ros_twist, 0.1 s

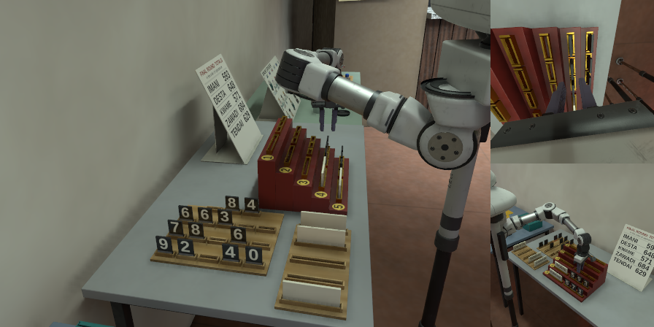R 385 -527 172, 1 4 -100, -100 5 -1, 26. Base. Camera 627 780 664, 3 -90 -43, -100 -1 -4

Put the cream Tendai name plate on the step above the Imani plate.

twist: {linear: {x: 0.054, y: 0.237, z: 0.019}, angular: {x: 0.12, y: 0.00, z: 0.72}}
gripper: {position: 0.026}
cmd_vel: {linear: {x: 0.000, y: 0.000}, angular: {z: 0.00}}
